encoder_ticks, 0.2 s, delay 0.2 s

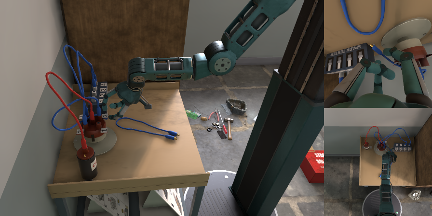R joints 13 24 64 -27 -80 -33, 592 -163 66, 61 -12 -78, 68 58 44, 34, tips 0 30 107, 20 12 153, -20 12 153. Torso joints 838. Base. Camera 659 632 705, -26 -74 -62, -96 29 5
2190,2316,2774,1738,1136,1667,34,0,30,107,20,12,153,-20,12,153,838,0,0,2048

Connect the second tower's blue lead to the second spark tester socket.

2180,2325,2761,1740,1117,1732,34,0,30,106,20,11,153,-20,11,153,838,0,0,2048
